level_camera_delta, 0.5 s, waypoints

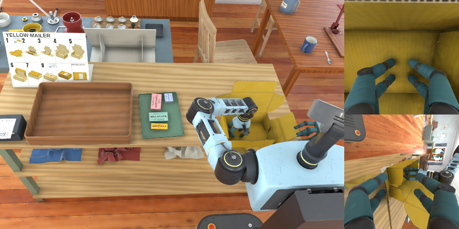R 694 1151 790, -89 46 -5, -46 -89 -2, 53, tips 19 -35 131, 19 34 131, -19 34 131, -19 -41 131. L 424 1257 857, 0 100 0, -100 0 -5, 23, tips 19 20 131, 19 -19 131, -19 -21 131, -19 21 131. Base. Camera 1275, 5 79 61, 100 -7 0

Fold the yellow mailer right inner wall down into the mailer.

R424456497499499512480t500509499i500487498m500488498r500512499 L498510500500500500506t499501501i500495501m500501500r500499500 B500500500
